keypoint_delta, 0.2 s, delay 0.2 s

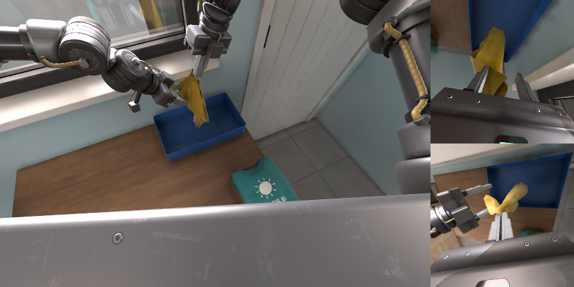R -50 353 435, -34 94 -7, 78 33 53, 2. L -125 442 431, 42 80 43, -51 -18 84, 59. Base. Camera 725, 0 88 48, 100 0 0

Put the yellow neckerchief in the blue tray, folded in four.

R500500500504501503497498498 L487496524533519456513491452 B500500500
